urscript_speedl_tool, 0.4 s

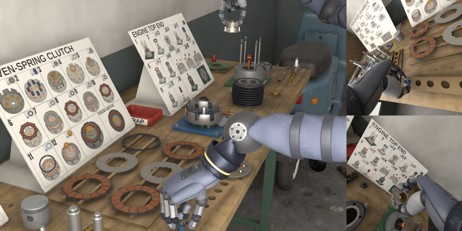R 211 268 1565, 0 100 0, -93 0 36, 38, tips 15 19 124, 25 72 125, 6 73 125, -10 43 56, -22 42 51. L 16 497 687, -1 100 0, 100 1 1, 10, tips 15 -29 124, 15 -65 126, 6 -43 74, -10 -40 66, -21 -39 60. Base. Camera 532, 0 37 93, 100 0 0

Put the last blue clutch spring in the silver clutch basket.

speedl(in_tool([0.000, 0.000, 0.000, 0.00, 0.00, 0.00]), a=5) # right
rq_move(192) # right
set_thumb([0.000, 0.000, 0.000]) # right
set_index([0.000, 0.000, 0.000]) # right
set_middle([0.000, 0.000, 0.000]) # right
set_ring([0.000, 0.000, 0.000]) # right
set_little([0.000, 0.000, 0.000]) # right
speedl(in_tool([0.000, 0.000, 0.000, 0.00, 0.00, 0.00]), a=5) # left
rq_move(255) # left
set_thumb([-0.001, -0.011, 0.000]) # left
set_index([0.001, 0.014, 0.000]) # left
set_middle([0.000, 0.000, 0.000]) # left
set_ring([0.000, 0.000, 0.000]) # left
set_little([0.000, 0.000, 0.000]) # left
set_base([0.000, 0.000, 0.000])
